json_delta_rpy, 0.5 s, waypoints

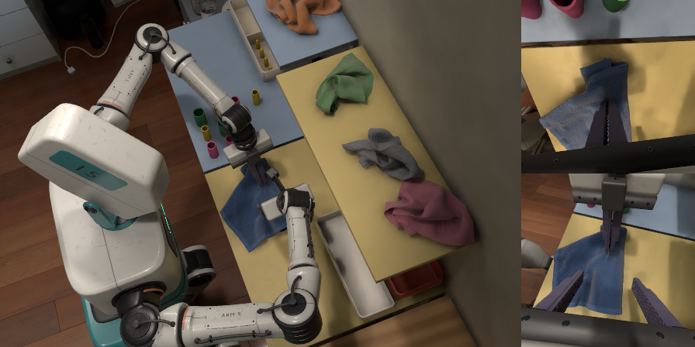R 429 53 93, -5 50 -87, 100 9 -1, 96. L 416 155 38, 8 -27 -96, 99 11 5, 3. Base. Camera 267 -600 1515, 9 46 -88, 93 -35 -9

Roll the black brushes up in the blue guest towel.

{"right": {"position": {"x": 0.6, "y": 6.9, "z": -6.8}, "rotation": {"roll": 0.1, "pitch": -0.1, "yaw": 0.4}}, "left": {"position": {"x": -0.1, "y": 0.1, "z": -1.9}, "rotation": {"roll": 0.0, "pitch": 0.1, "yaw": 0.0}, "grip": 0.00}, "base": {"forward": 0.2, "left": 0.0, "turn_left": 0.0}}
